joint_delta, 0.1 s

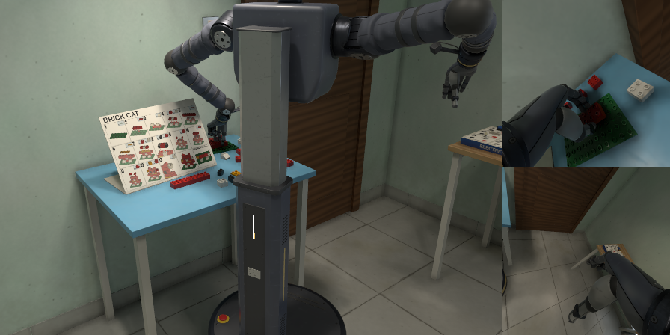R joints 66 128 -80 131 111 -40 -26, 290 -451 373, 0 0 -100, 94 34 0, 96, tips 15 -12 123, 21 106 124, 4 106 125, -13 107 122, -28 104 102. L joints 26 66 -72 87 17 -57 117, 415 518 31, 0 0 -100, -49 -87 0, 26, tips 15 -27 124, 23 -68 125, 6 -68 125, -10 -40 64, -21 -40 58. Torso joints 831. Base. Camera -1205 -596 722, 80 46 -39, 50 -87 -1

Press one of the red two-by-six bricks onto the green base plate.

R500500500500499500501500 L499496500493498503501484t504465485i498519494m500518493r500500497l500500497 B500500500
